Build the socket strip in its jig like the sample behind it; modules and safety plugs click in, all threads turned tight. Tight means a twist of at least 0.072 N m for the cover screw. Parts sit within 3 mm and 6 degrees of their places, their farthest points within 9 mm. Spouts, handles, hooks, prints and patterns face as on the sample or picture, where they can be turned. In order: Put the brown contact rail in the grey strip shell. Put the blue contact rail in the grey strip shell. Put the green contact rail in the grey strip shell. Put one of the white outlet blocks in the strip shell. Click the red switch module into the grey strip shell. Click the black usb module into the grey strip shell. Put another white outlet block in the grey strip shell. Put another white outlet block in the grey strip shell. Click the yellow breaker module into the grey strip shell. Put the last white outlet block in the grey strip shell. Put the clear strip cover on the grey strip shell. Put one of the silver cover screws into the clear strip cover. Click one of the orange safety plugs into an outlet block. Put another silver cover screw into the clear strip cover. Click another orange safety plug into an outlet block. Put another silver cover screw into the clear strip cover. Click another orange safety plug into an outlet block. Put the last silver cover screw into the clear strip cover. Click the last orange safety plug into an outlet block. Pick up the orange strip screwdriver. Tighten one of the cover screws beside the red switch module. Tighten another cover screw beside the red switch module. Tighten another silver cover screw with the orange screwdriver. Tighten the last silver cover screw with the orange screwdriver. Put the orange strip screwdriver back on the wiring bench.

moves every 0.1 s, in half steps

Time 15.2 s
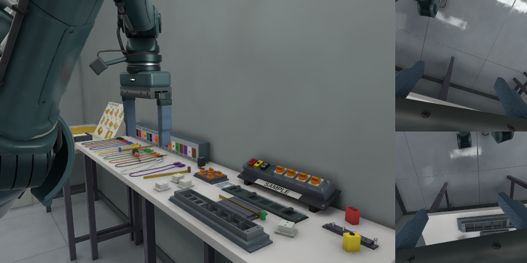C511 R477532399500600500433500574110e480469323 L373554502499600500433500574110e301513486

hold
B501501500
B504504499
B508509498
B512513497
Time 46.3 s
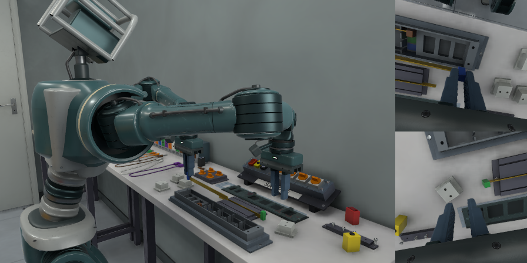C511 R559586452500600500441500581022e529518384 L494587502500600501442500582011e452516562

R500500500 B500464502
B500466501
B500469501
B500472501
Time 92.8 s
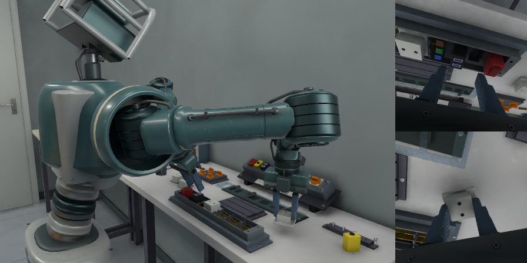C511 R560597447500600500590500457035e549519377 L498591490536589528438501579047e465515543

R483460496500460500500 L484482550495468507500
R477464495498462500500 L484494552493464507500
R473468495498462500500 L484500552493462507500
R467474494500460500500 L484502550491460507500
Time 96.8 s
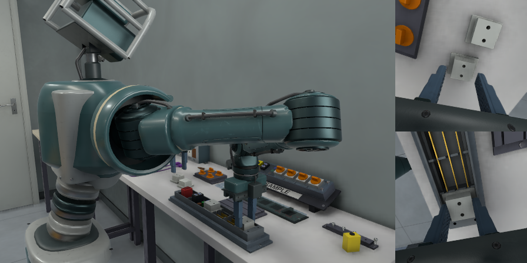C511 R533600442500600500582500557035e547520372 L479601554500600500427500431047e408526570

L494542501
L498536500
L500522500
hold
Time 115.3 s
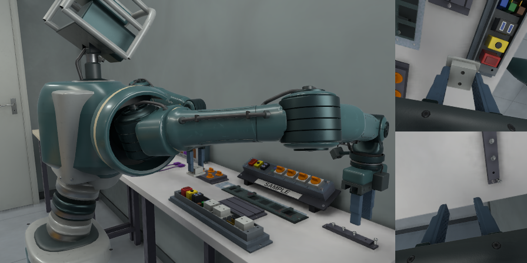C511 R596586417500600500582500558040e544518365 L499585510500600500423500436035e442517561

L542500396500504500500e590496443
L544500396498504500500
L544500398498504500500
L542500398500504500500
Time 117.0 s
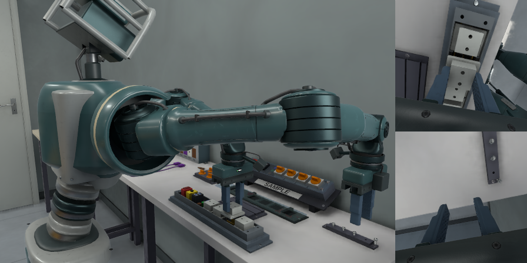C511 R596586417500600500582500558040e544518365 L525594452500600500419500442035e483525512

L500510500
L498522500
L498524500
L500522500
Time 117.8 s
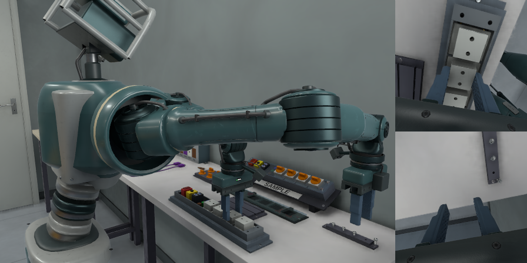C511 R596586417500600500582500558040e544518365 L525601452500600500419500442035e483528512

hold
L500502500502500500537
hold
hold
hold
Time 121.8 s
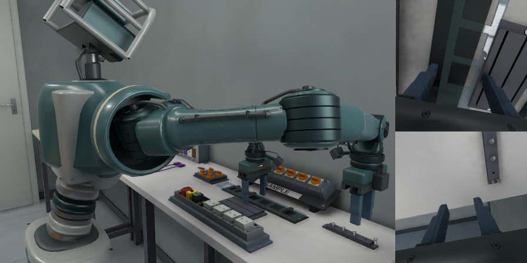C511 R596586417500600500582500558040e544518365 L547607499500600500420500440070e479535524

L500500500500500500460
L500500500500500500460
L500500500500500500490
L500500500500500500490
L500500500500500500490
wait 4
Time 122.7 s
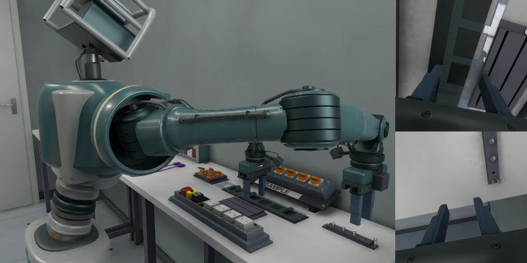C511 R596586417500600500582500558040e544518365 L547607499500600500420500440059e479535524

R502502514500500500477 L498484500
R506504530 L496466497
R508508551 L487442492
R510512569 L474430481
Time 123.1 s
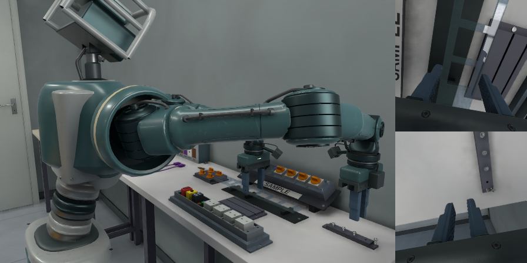C511 R597587425500600500582500558017e546518370 L546598498500600500420500440059e478531526

R514516583 L454434467502502500500
R514522585 L434452454
R511536573 L421474445
R509544555 L416492442
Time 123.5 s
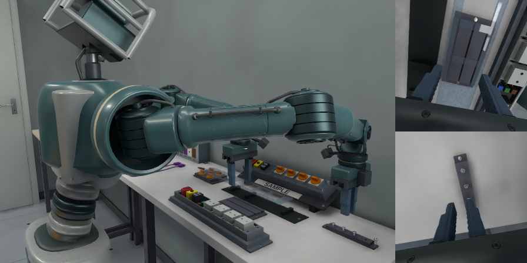C511 R600593441500600499582501558017e551520386 L532589488501600501420501440059e474523533

R506542534 L416502440500502502500e490482513
R504532518 L416504440
R501516506 L421510443
L432516452
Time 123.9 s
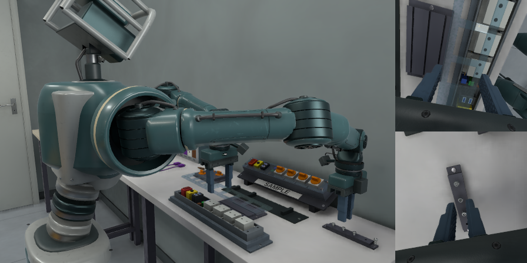C511 R600599445500600500582500558017e552524391 L515590475500600501419501441059e473520534

L456524467
L478528485
L493518495
L498506498
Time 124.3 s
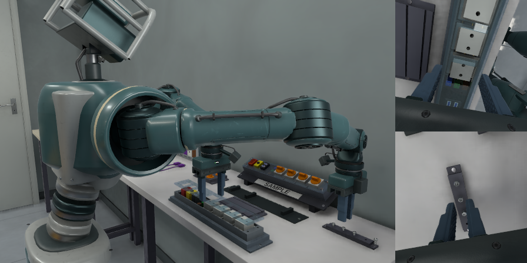C511 R600599445500600500582500558017e552523391 L511595472500600500419500441059e473522534

R500500500
L500500500500502500500
hold
hold
L502510498
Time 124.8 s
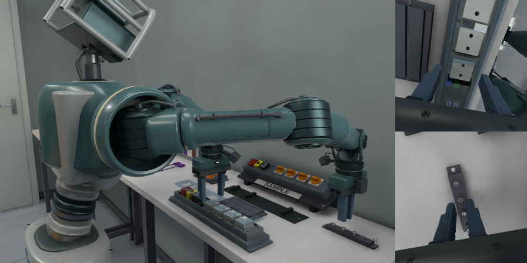C511 R600599445500600500582500558017e552523391 L511595472500600500419500442059e473522534

L502520498
L500524498
L500520500
L500518500500500498500
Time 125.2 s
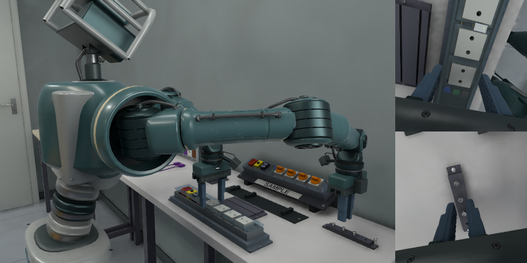C511 R600599445500600500582500558017e552523391 L511599471500600500419500442059e474525533

L500516500
hold
L500504500
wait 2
R500516498
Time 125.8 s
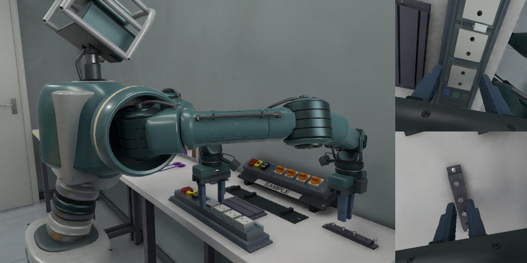C511 R600599445500600500582500558017e552523391 L511601471501600500419500442059e474526533

R500532498500502500500
R500536498
R500530500
R500518500
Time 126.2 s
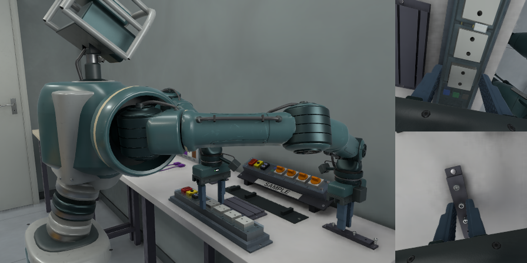C511 R600605444500600500582500557017e552526392 L511601471501600500419500442059e474526533

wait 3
L500500500500500500500
hold
hold
R500500500
R500500500500500500483 L500500500500500500510
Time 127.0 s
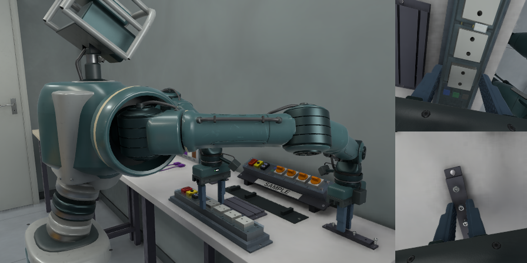C511 R600606444500600500582500557017e552527392 L511601471501600500419500442059e474526533

L500500500500500500507
hold
hold
hold
hold
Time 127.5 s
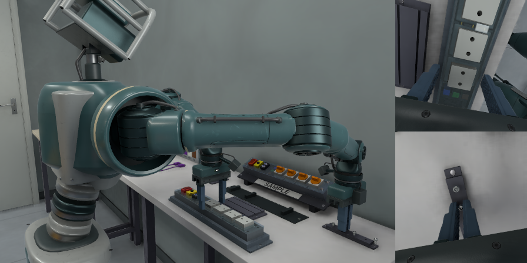C511 R600606444500600500582500557008e552527392 L511601471501600500419500442066e474526533

R498484500 L500486500
R496464498 L498472502
R486438498 L500454516
R469424496 L501448538
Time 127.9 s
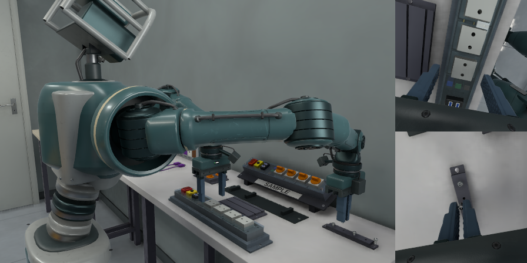C511 R598597444500600500582500557008e552523389 L511594474501600500419500442066e473523535

R441428495 L502460570
R416446492 L506480598
R400472490 L505492612
R392492487 L506498616
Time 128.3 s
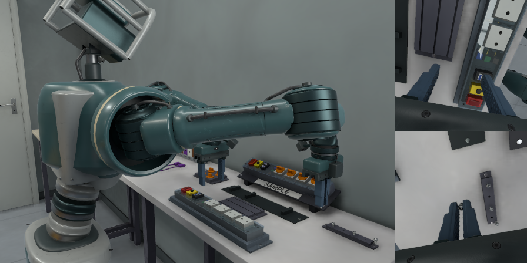C511 R580587442501600500582499557008e549517378 L512589494501600499419500442066e463520547

R388500487e482492452 L506500616
R390502487e483492460 L506500614
R388502489 L506500614502502500500
R390506489 L508500614
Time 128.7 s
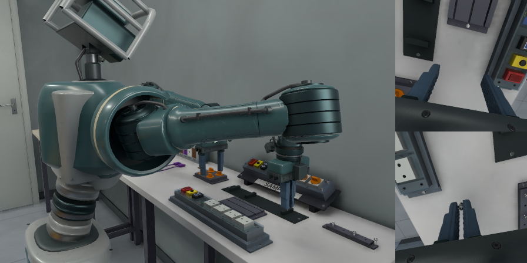C511 R557587439501600500582499557008e545516368 L512590519501600500418500443066e451520556

R398514490 L508498614500500500500
R412526490 L508498614
R441534493 L508500614
R471534497 L508500614
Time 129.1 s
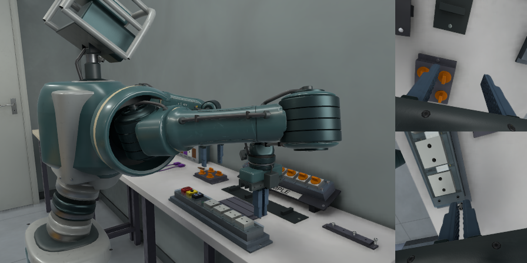C511 R541593438500600500582500557008e544518365 L513590543500600500418500442066e442522561

R490522499 L506500614
L505502612e491502505
L507512604
L507524592
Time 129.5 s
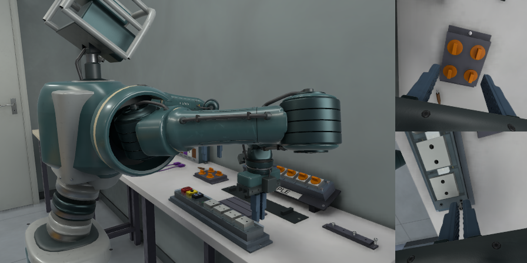C511 R540594438500600500582500557008e544519366 L514591566500600500418500442066e440523563

L505536562
L504536530
L501522510
hold
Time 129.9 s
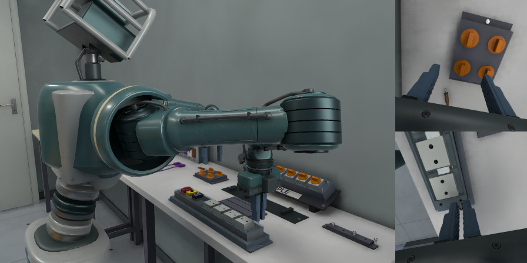C511 R541594438500600500582500557008e544519366 L514597573500600500418500442066e441527562

hold
hold
R500502500
R500506500500500502500
R500510498500500504500
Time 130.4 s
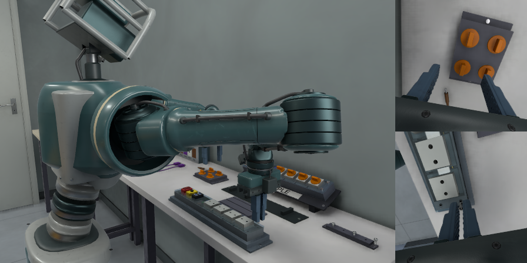C511 R541595438499600500582501557008e544519366 L514597573500600500418500442066e441527562

R500512498
R500510500
R500508500
R500506500
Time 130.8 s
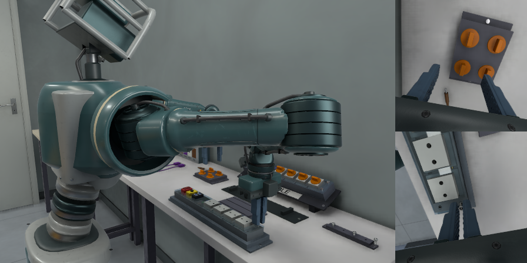C511 R541597437498600500582501557008e545520366 L514597573500600500418500442066e441527562

R500504500
R500506500
R500508500e501496506
R500508500
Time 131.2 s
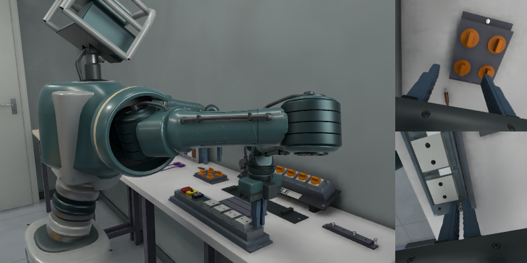C511 R541598437498600500582501557008e545520366 L514597572500600500418500442066e441527562

R500500500
hold
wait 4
R500500500500500500510 L500500500500500500460
R500500500500500500509 L500500500500500500460
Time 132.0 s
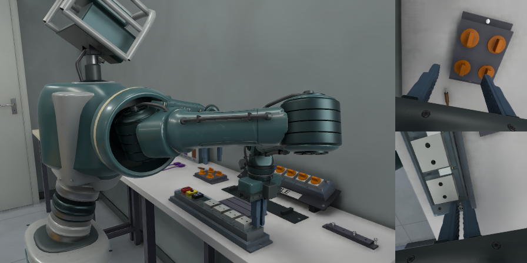C511 R541598437498600500582501557010e545520366 L514597573500600500418500442062e441528562

L500500500500500500460
L500500500500500500460
hold
hold
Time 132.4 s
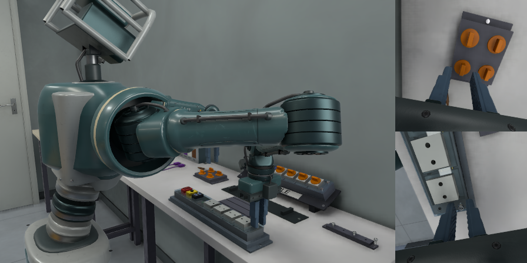C511 R541598437498600500582501557017e545520366 L514597573500600500418500442026e441528562

hold
hold
hold
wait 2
R500490500 L500490500
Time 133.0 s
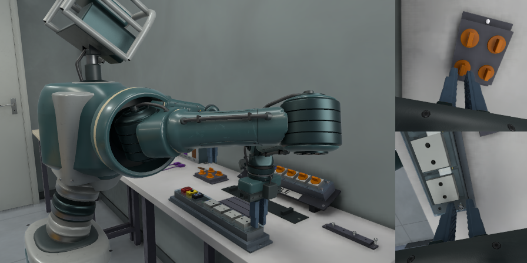C511 R541598437498600500582501557017e545520366 L514597573500600500418500442013e441528562

R500476500 L500476500
R512462501 L498474498500498500500
R532458500 L496490497500494500500
R564468500 L496512497500494500500
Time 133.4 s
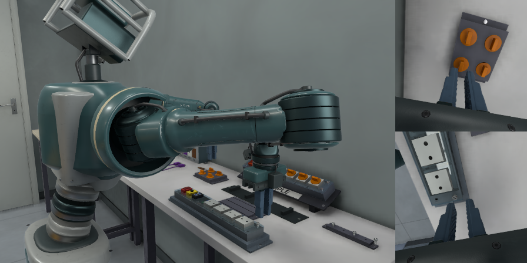C511 R545591438498600500582501557017e544518365 L513594572500600500420500440013e440526563

R593484503500500498500 L498530498
R611496503 L500530500500498500500
R615500502
R613500500 L500504500
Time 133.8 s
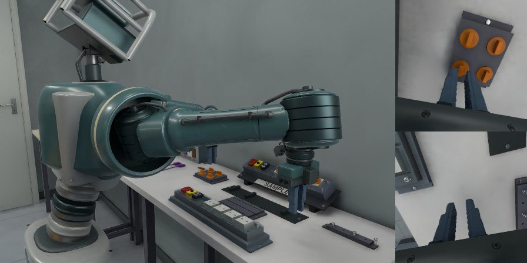C511 R568589438499600500582501557017e545518368 L513598572500600500421500439013e440528563

R613500500500498498500e517496540
R615502502e518496548
R615504502
R607516501
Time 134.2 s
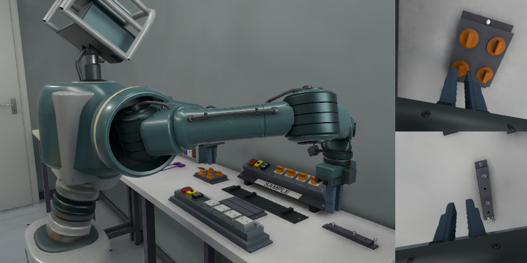C511 R592590438499600500582501558017e549518378 L513598572500600500421500439013e440528563

R595530503
R569542502
R538544501
R516530502
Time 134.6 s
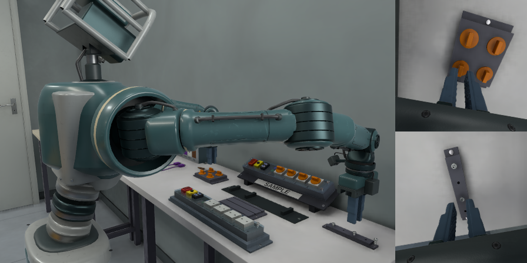C511 R604598439499600500582501558017e552524389 L513598572500600500421500439013e440528563

R506514501
hold
hold
L500502500
L497516504500496500500
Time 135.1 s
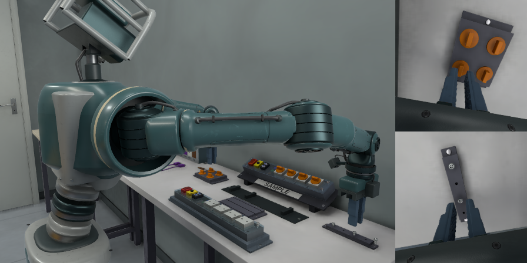C511 R605599439500600500582500558017e552525390 L513598572500600500421500439013e440528563

L495530509500494500500
L497536508
L500532502500498500500
L500520500
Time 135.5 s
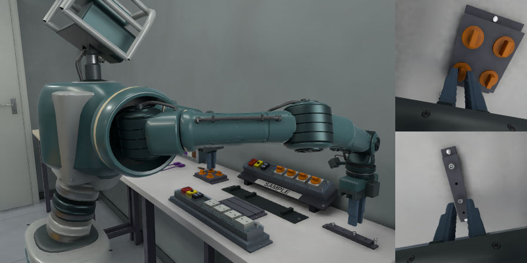C511 R605599439500600500582500558017e552525389 L512605573500600500422500437013e440531562

hold
hold
hold
L500500500500500500487
hold
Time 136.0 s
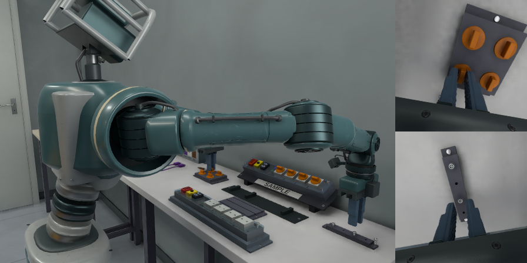C511 R605599439500600500582500558017e552525389 L512606573500600500422500437012e440532562

hold
hold
hold
hold
L500484500
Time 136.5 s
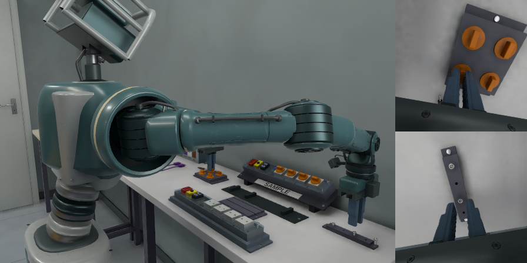C511 R605599439500600500582500558017e552525389 L512606573500600500422500437007e440532562

L500466498
L499442488
L497428476
L498426452
